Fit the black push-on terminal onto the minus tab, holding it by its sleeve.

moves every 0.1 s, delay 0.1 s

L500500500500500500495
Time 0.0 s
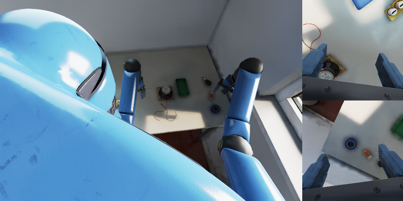C563 R600666342500600500425500566094e574625268 L482687360500600500425500566094e473651284

L504497500500497500500
L511494500501492499489
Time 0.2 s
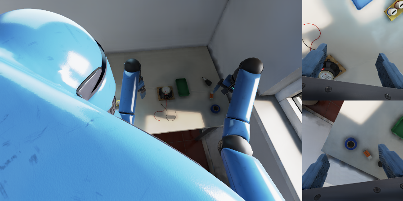C563 R600666342500600500425500566094e574625268 L482687360500600500425500566094e473651284

L518492500501488499500
L524492500501484499484
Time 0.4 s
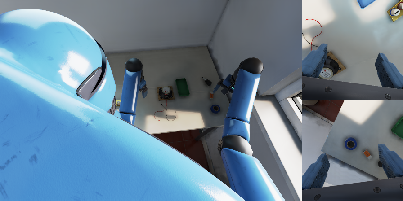C563 R600666342500600500425500566094e574625268 L485685360501600501420500560085e473651284

L527495500501482499500
L528499500502482499493
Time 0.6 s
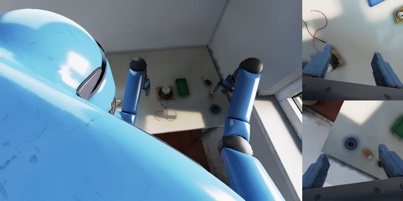C563 R600666342500600500425500566094e574625268 L491684360501600502413500549076e473651285

L527504500502482499500
L526507500501483499493
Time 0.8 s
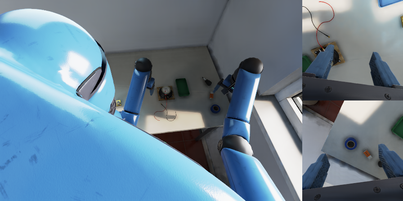C563 R600666342500600500425500566094e574625268 L497684360501600503407499537069e474651285

L524511500501483499500
L523514500501482499493
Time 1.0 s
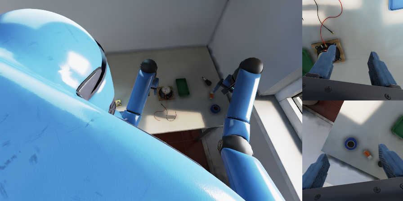C563 R600666342500600500425500566094e574625268 L503686360501600504403500524062e475651286

L521516500500482500500
L520518500500482500493
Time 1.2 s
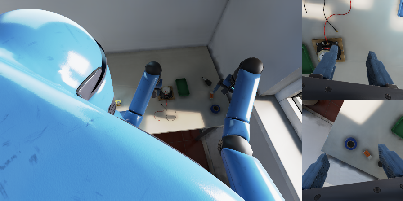C563 R600666342500600500425500566094e574625268 L508689360500600505401500510055e475651286

L518520500500482499500
L516522500500482499493
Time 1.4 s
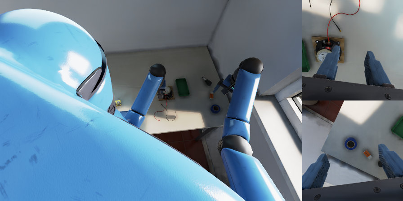C563 R600666342500600500425500566094e574625268 L512694360499600505400499496048e476651287

L515522499500482499500
L514523499500483500493
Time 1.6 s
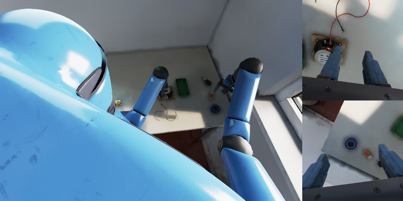C563 R600666342500600500425500566094e574625268 L515699360499600504402500482041e477650288

L513524500499483500500
L512524500499482499500
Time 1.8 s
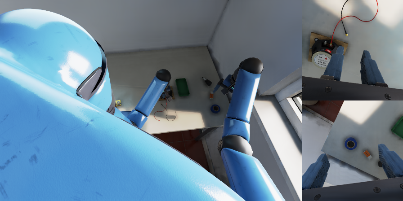C563 R600666342500600500425500566094e574625268 L518704360498600504405499470034e478650289

L510525499499482499500
L509525499499482499500
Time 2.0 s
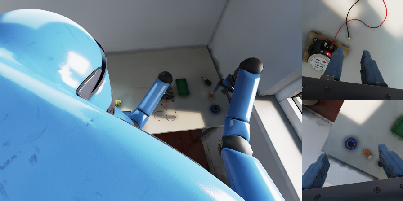C563 R600666342500600500425500566094e574625268 L521710360498600503410499457034e479650291

L508523499499483498500
L506521499499486498500
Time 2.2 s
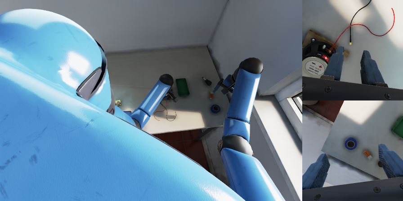C563 R600666342500600500425500566094e574625268 L523715360498600501417499445034e480650292

L504518499499489499500
L503513500500491499500
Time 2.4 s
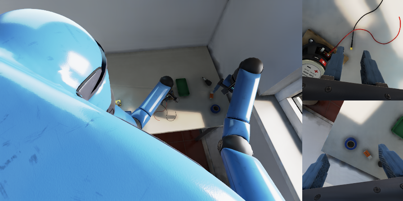C563 R600666342500600500425500566094e574625268 L524720360499600500423500437034e481650293

L502507500500494499500
L501502500
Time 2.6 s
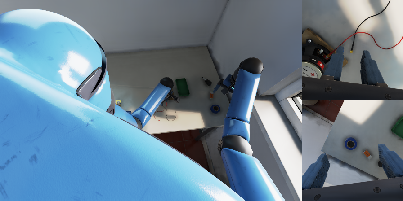C563 R600666342500600500425500566094e574625268 L525723360500600500427500432034e482649294

L500500500500500500500
hold
L500500500500500500478
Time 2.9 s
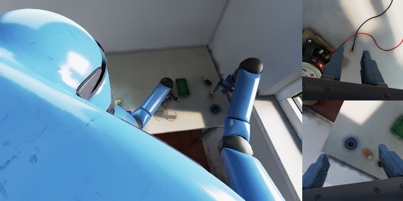C563 R600666342500600500425500566094e574625268 L525723360500600500427500431034e482649294

L499502499
L497505497500501500500
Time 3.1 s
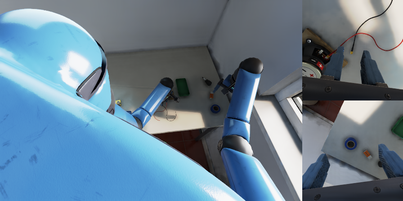C563 R600666342500600500425500566094e574625268 L525723360500600500428500431034e482649294

L497509496
L498513497500501500500
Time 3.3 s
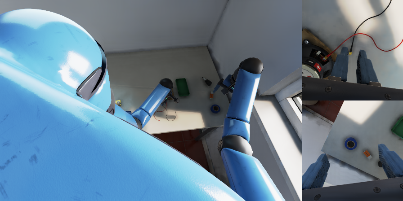C563 R600666342500600500425500566094e574625268 L524725359500600500427500432013e481649294

L499515499
L501516502
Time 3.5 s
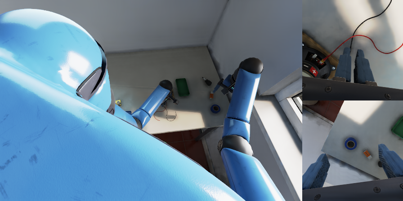C563 R600666342500600500425500566094e574625268 L524728359500600500426500432012e481649294

L503514503
L502510501
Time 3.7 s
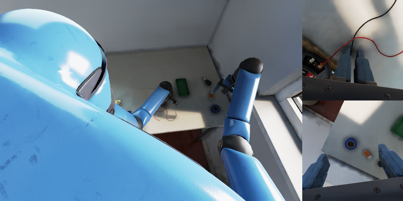C563 R600666342500600500425500566094e574625269 L524731359500600500427500432012e482649295

L501507500
L501505500
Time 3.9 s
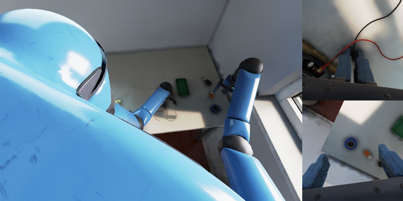C563 R600666342500600500425500566094e574625268 L524733359500600500427500432012e483649296

L501502500500500500495
hold
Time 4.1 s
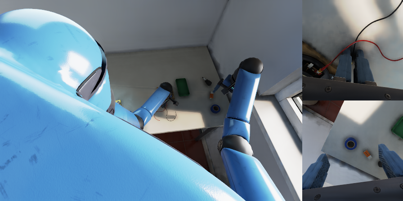C563 R600666342500600500425500566094e574625269 L525734360500600500427500432012e483649297

hold
L500503500
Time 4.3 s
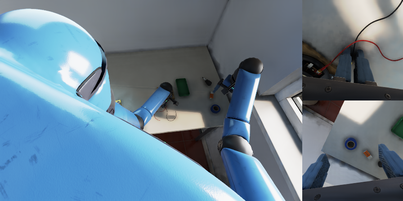C563 R600666342500600500425500566094e574625269 L525734360500600500427500432009e484649297

L500503500500500500495
hold
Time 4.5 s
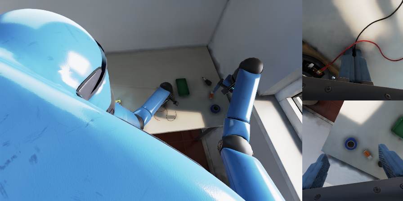C563 R600666342500600500425500566094e574625269 L525734360500600500427500432003e484649297

hold
hold
L499491499499502500500
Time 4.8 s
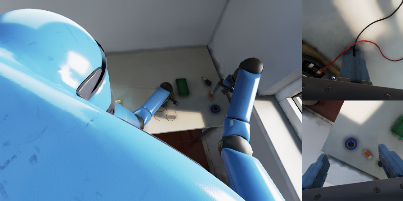C563 R600666342500600500425500566094e574625269 L525734360500600500427500432002e484649297

L499480498499504499500
L502471500497509498500
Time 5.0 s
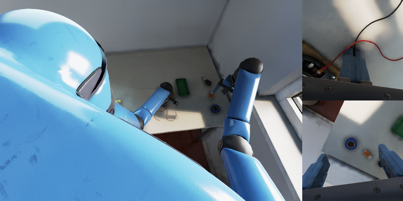C563 R600666342500600500425500566094e574625269 L525732360500600500426500433002e483649296

L505470501494514498500
L512475503493516498500
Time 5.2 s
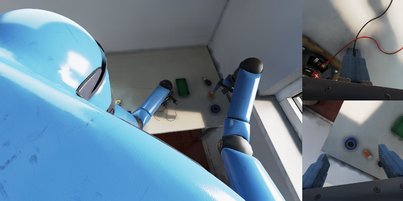C563 R600666342500600500425500566094e574625268 L525726359502600498422500438002e482649295

L518484505493517497500
L521494506493517497500
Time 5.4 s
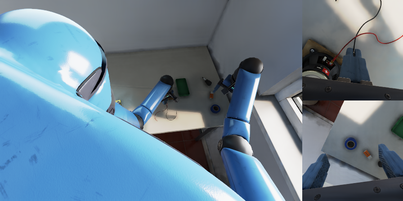C563 R600666342500600500425500566094e574625269 L527721360503600493415498448002e484648298

L520503505493517497500
L514510504493517497500
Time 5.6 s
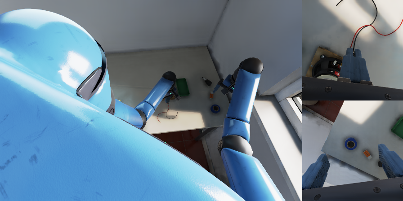C563 R600666342500600500425500566094e574625269 L532719361504599487409498460002e487647303

L506513503494516497500
L500511505495513497500
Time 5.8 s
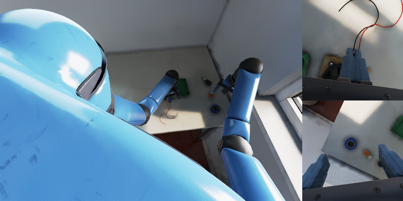C563 R600666342500600500425500566094e574625268 L535721362504598481404498472002e491644308

L497508506496510498500
L498503504498506499500
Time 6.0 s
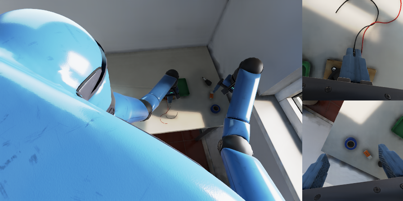C563 R600666342500600500425500566094e574625268 L535724363504597476402499482002e493642312

hold
L500500500
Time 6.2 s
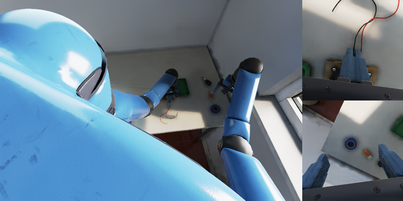C563 R600666342500600500425500566094e574625268 L535725364503597474401500488002e494641315

hold
L500500500
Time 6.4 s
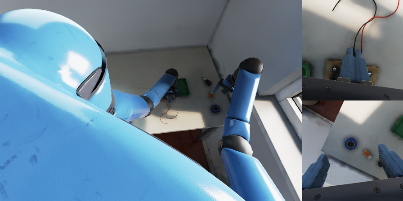C563 R600666342500600500425500566094e574625268 L535725364503597474401500488002e494641315

L499500503
L499501505
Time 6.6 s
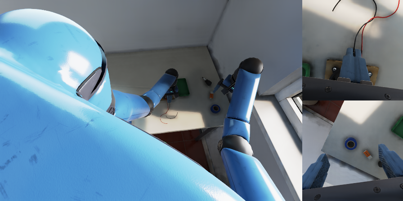C563 R600666342500600500425500566094e574625268 L535725365503597474401500488002e494641315

L499501505
L500501503
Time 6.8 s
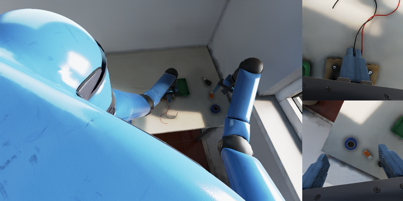C563 R600666342500600500425500566094e574625268 L535726366503597474401500488002e495640316

L500501503
L500500503
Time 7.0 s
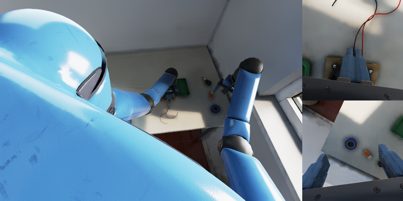C563 R600666342500600500425500566094e574625268 L535726366503597474401500488002e495640317

L499500503
L499501504
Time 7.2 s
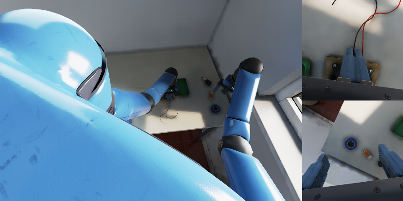C563 R600666342500600500425500566094e574625269 L535726367503597474401500488002e495639318

hold
hold
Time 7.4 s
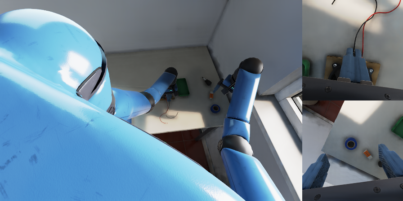C563 R600666342500600500425500566094e574625269 L534726367503596474401500488002e495639319

L499501507
L499501510
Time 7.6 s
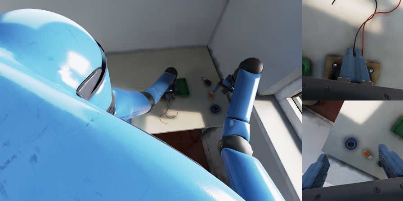C563 R600666342500600500425500566094e574625269 L534726368503596474401500488002e495639319

R500500501 L499501512
L499501513
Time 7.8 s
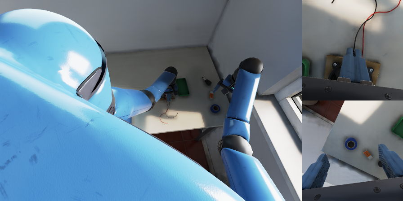C563 R600666343500600500425500566094e574625269 L534726369503596472401500488002e496638322

L499502514
L499501513
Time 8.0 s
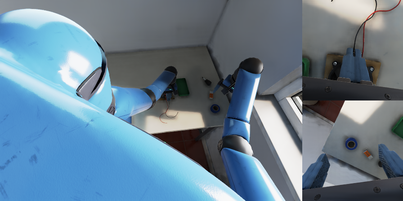C563 R600666343500600500425500566094e574625270 L534726370503596472401500488002e496637323

hold
L499501513
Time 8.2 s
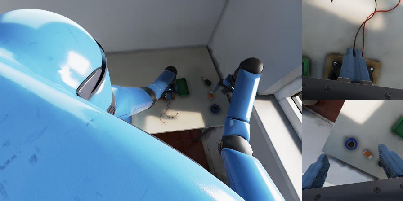C563 R600666343500600500425500566094e574625270 L534726370503596471401500488002e497636324

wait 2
L499501508
L500500504
